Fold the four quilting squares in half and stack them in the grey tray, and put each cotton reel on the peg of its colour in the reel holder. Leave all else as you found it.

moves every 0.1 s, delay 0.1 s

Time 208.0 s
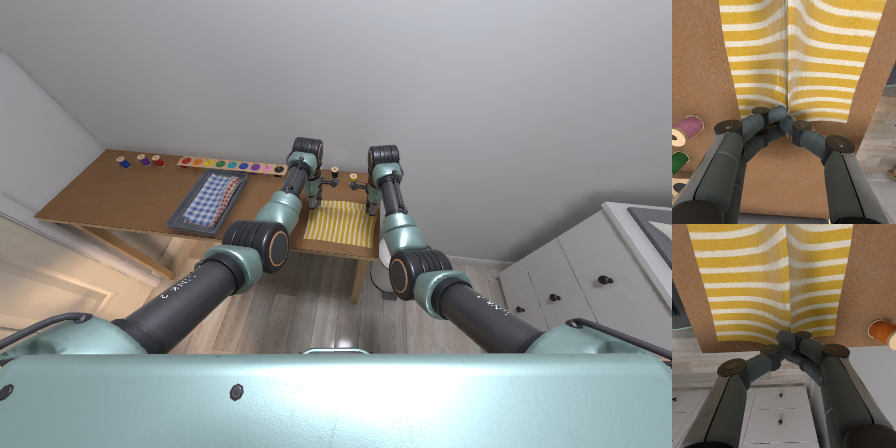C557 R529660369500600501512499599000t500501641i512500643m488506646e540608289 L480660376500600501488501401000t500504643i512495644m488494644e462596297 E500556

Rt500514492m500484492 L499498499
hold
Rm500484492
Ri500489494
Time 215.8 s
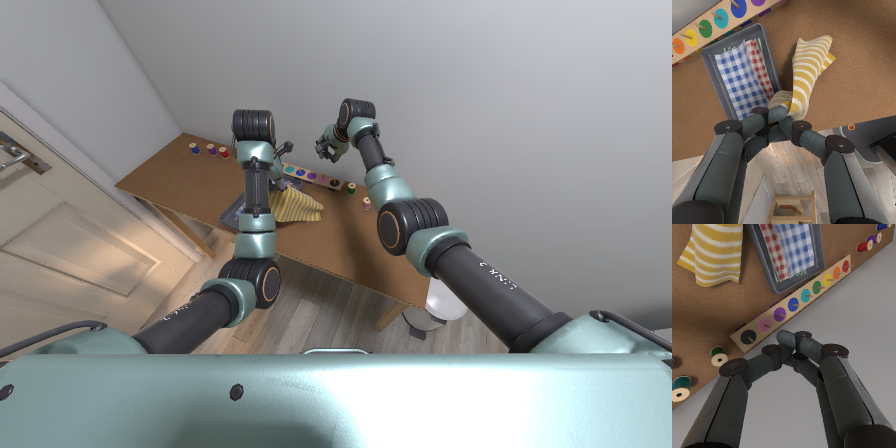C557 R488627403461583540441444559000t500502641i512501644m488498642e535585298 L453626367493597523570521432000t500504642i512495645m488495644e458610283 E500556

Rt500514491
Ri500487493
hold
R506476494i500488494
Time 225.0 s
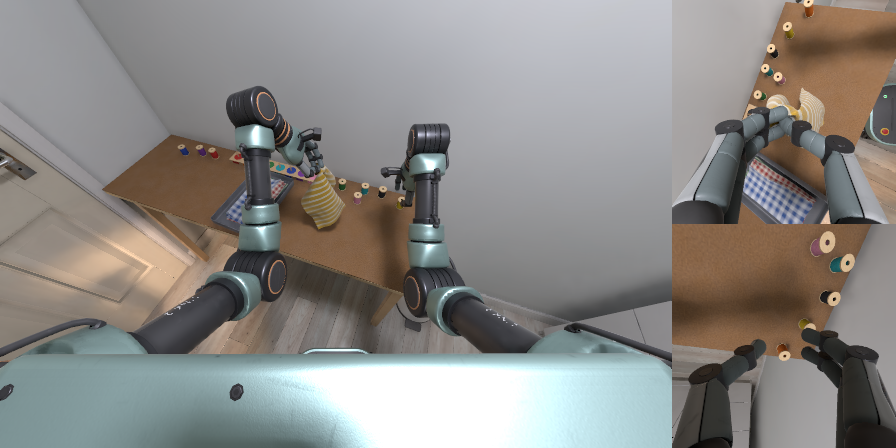C557 R550633365505598521499479598039t500471645i512527646m488527646e548615283 L485609368544585529501532405000t500504642i512496644m488495645e460607288 E500556

R500499499 B488500470
B482499455
B478499443
B475499435
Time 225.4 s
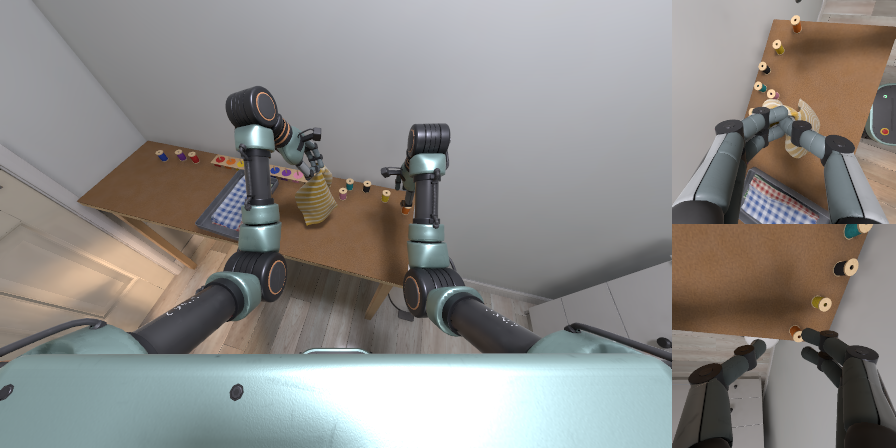C557 R550633364505598521499479598039t500471645i512527646m488527646e547615284 L485609368544585529501532405000t500504642i512496644m488495645e459607287 E500556

B474499436
B476499439
B480499448
B486500464
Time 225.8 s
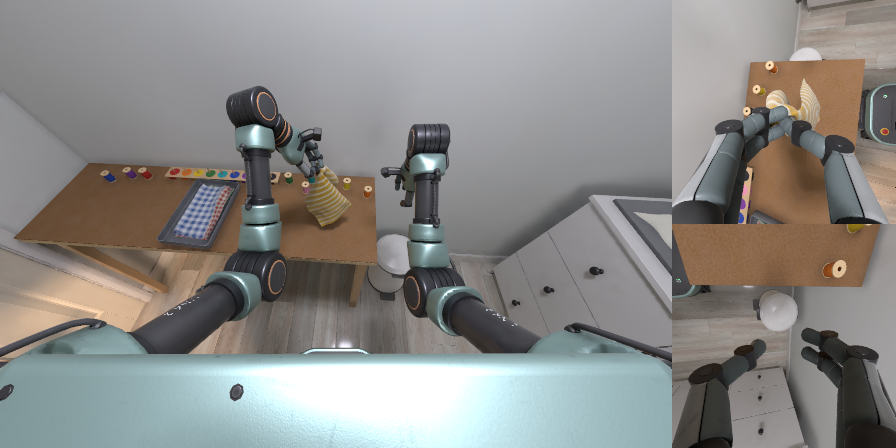C557 R550633365504598521499479598039t500471645i512527646m488527646e546615285 L485608368544585529501532405000t500504642i512496644m488495645e458607289 E500556

B493500481
hold
hold
hold
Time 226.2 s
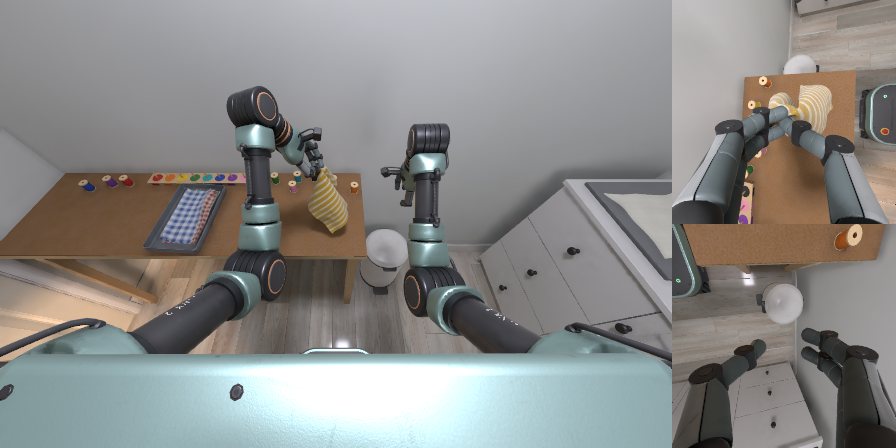C557 R550633365504598521499479598039t500471645i512527646m488527646e549614283 L485609369544585529501532405000t500504642i512496644m488495645e460607288 E500556

hold
hold
hold
hold
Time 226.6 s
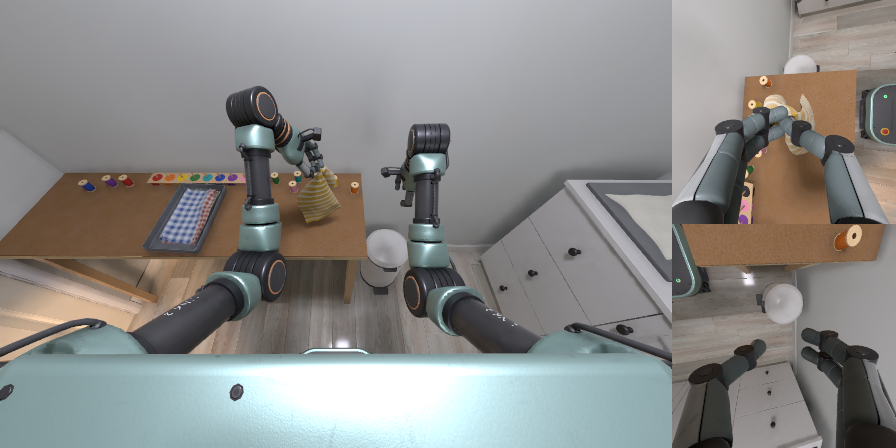C557 R550633365505598521499479598039t500471645i512527646m488527646e548615283 L485608368544585529501532405000t500504642i512496644m488495645e460607288 E500556

hold
hold
hold
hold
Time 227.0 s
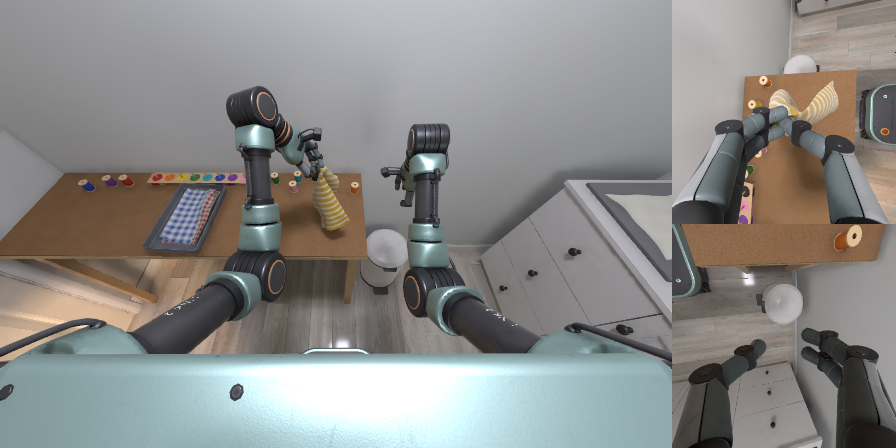C557 R550633365505598521499479598039t500471645i512527646m488527646e548615283 L485609368544585529501532405000t500504642i512496644m488495645e460607288 E500556

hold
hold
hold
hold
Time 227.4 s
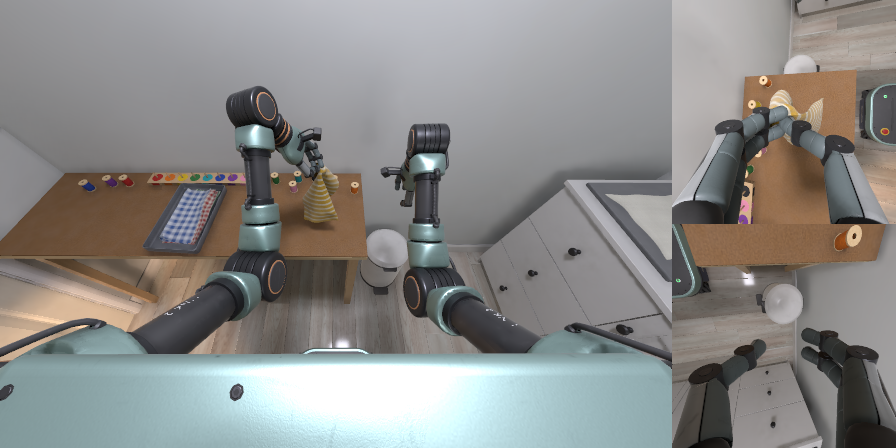C557 R550633365505598521499479598039t500471645i512527646m488527646e548615283 L485608368544585529501532405000t500504642i512496644m488495645e460607288 E500556

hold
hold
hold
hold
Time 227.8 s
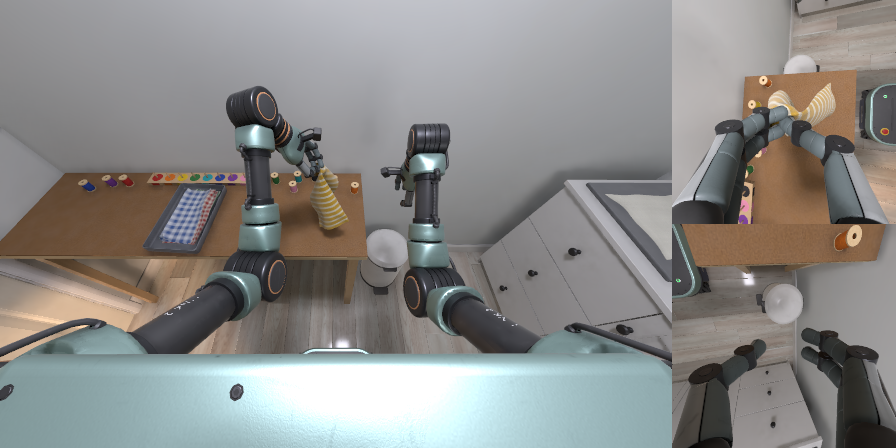C557 R550633365505598521499479598039t500471645i512527646m488527646e548615283 L485608368544585529501532405000t500504642i512496644m488495645e460607288 E500556

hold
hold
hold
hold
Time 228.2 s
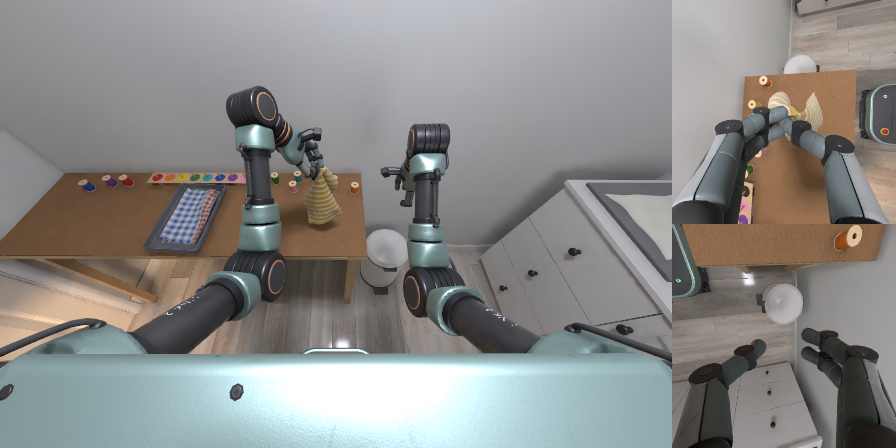C557 R550633365505598521499479598039t500471645i512527646m488527646e548615283 L485609368544585529501532405000t500504642i512496644m488495645e460607288 E500556

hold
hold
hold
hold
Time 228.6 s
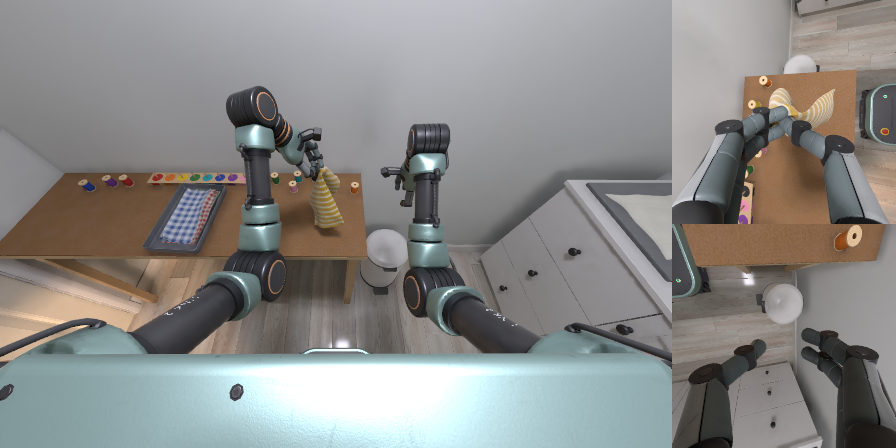C557 R550633365505598521499479598039t500471645i512527646m488527646e548615283 L485608368544585529501532405000t500504642i512496644m488495645e460607288 E500556

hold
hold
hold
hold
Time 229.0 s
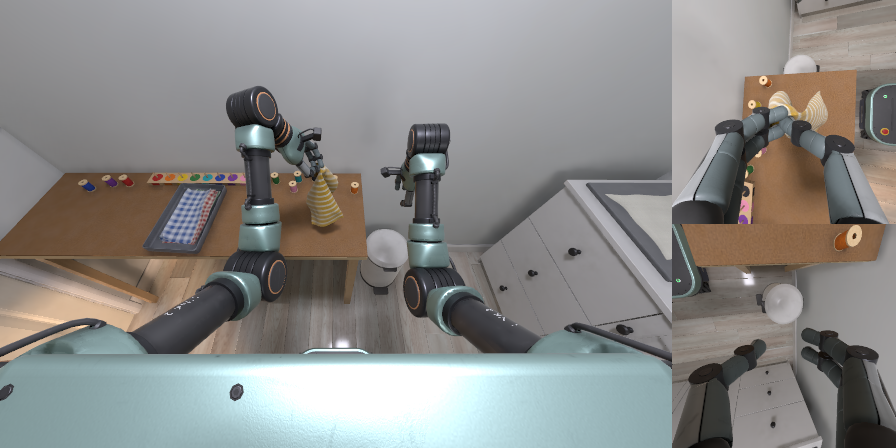C557 R550633365505598521499479598039t500471645i512527646m488527646e548615283 L485608368544585529501532405000t500504642i512496644m488495645e460607288 E500556

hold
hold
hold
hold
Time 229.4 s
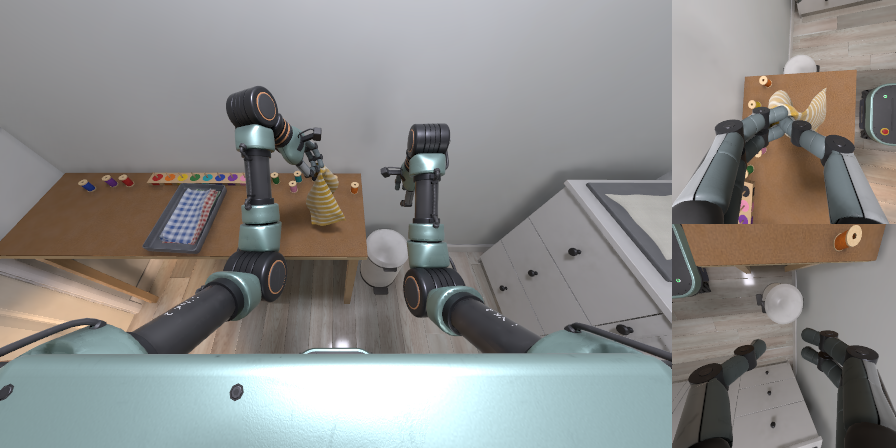C557 R550633365505598521499479598039t500471645i512527646m488527646e548615283 L485608368544585529501532405000t500504642i512496644m488495645e460607288 E500556

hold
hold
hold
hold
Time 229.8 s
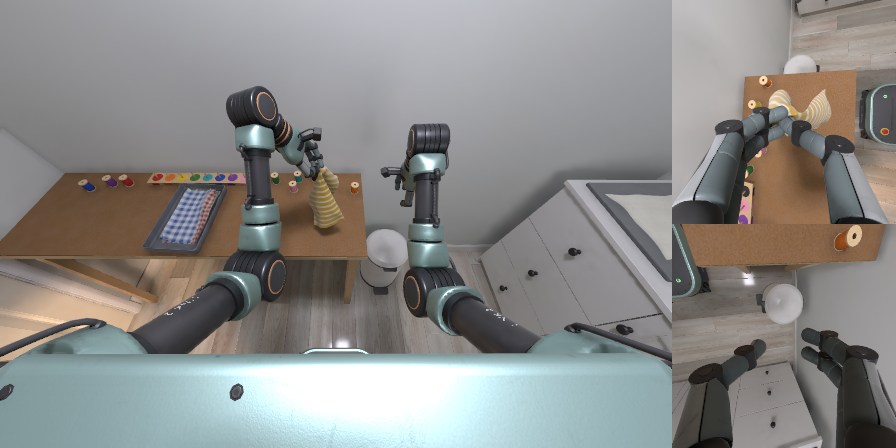C557 R550633365505598521499479598039t500471645i512527646m488527646e548615283 L485608368544585529501532405000t500504642i512496644m488495645e460607288 E500556

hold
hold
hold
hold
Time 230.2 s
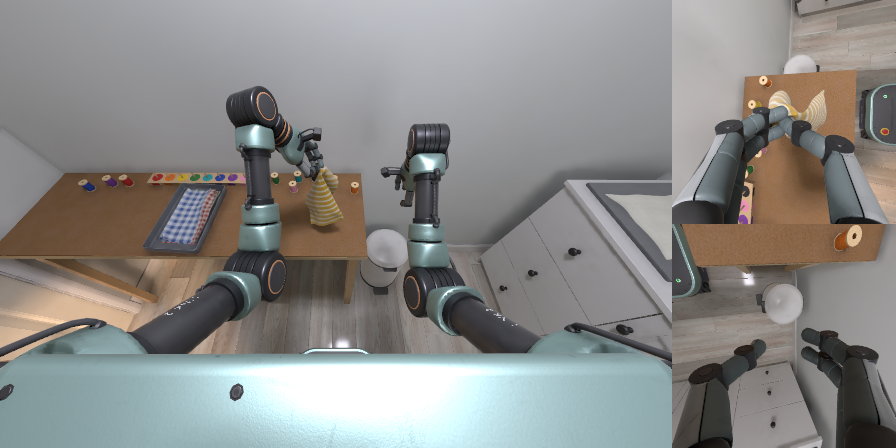C557 R550633365505598521499479598039t500471645i512527646m488527646e548615283 L485608368544585529501532405000t500504642i512496644m488495645e460607288 E500556

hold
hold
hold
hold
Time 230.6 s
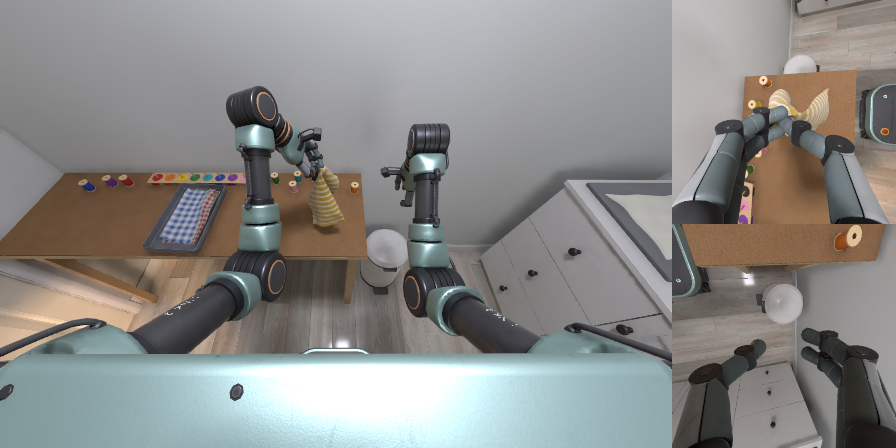C557 R550633365505598521499479598039t500471645i512527646m488527646e548615283 L485608368544585529501532405000t500504642i512496644m488495645e460607288 E500556

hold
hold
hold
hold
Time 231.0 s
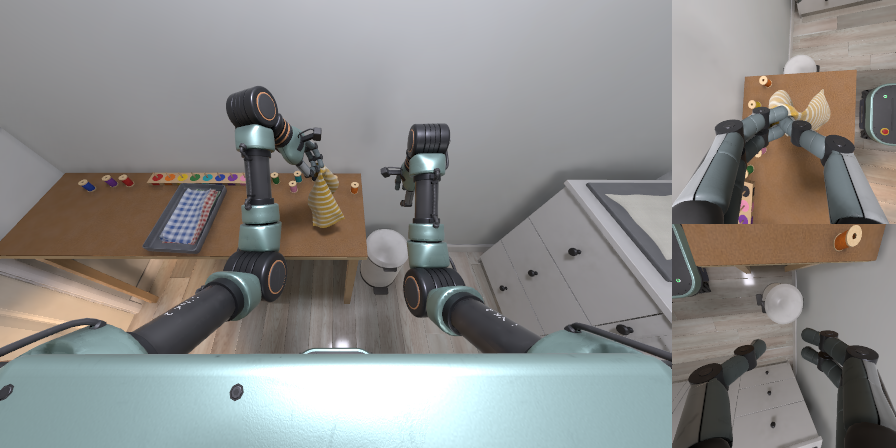C557 R550633365505598521499479598039t500471645i512527646m488527646e548615283 L485608368544585529501532405000t500504642i512496644m488495645e460607288 E500556

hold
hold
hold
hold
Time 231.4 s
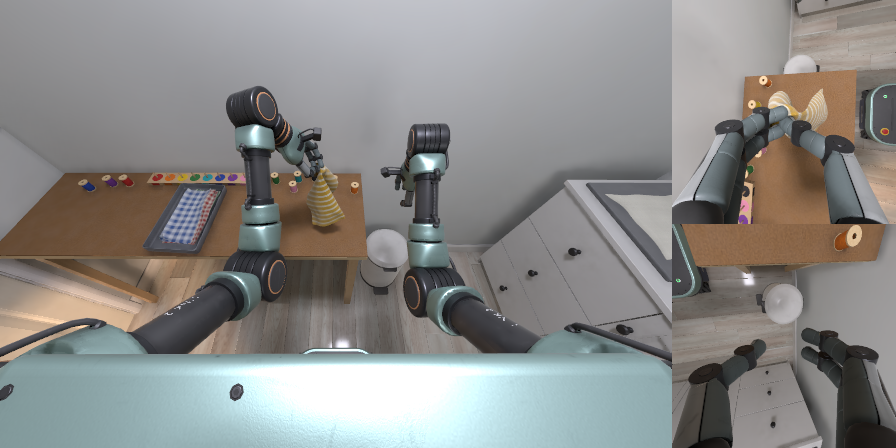C557 R550633365505598521499479598039t500471645i512527646m488527646e548615283 L485608368544585529501532405000t500504642i512496644m488495645e460607288 E500556

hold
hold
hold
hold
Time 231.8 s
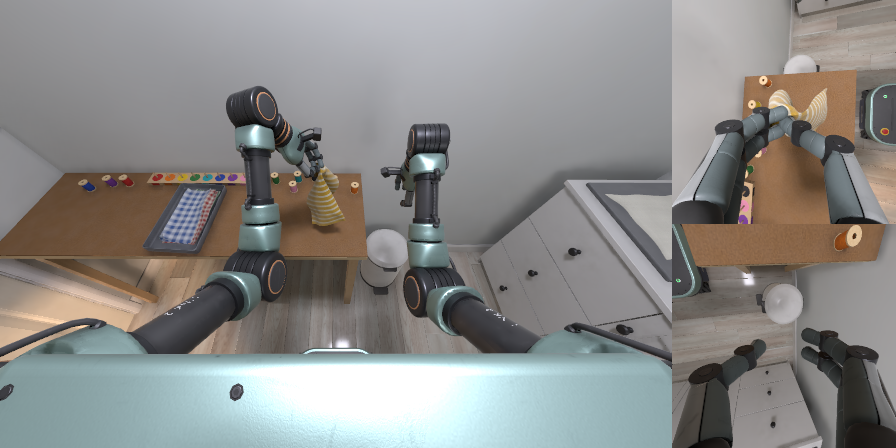C557 R550633365505598521499479598039t500471645i512527646m488527646e548615283 L485608368544585529501532405000t500504642i512496644m488495645e460607288 E500556

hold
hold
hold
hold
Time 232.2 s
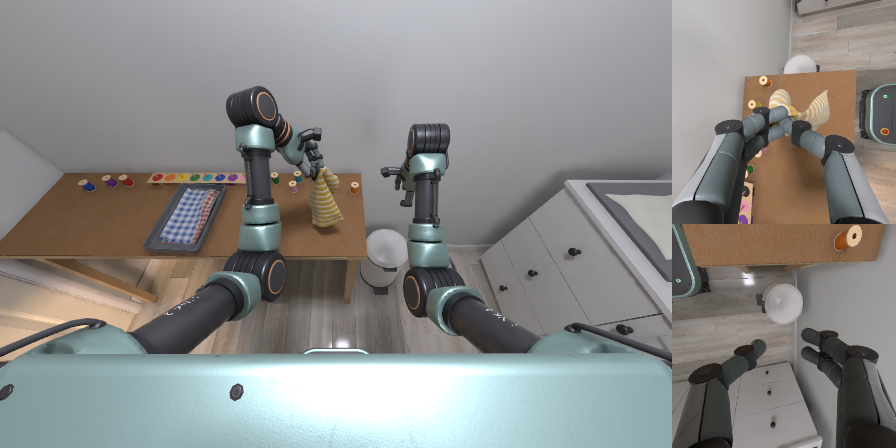C557 R550633365505598521499479598039t500471645i512527646m488527646e548615283 L485608368544585529501532405000t500504642i512496644m488495645e460607288 E500556

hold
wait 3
L498501499500500501500
L496502499500499502500
L494504499500499503500
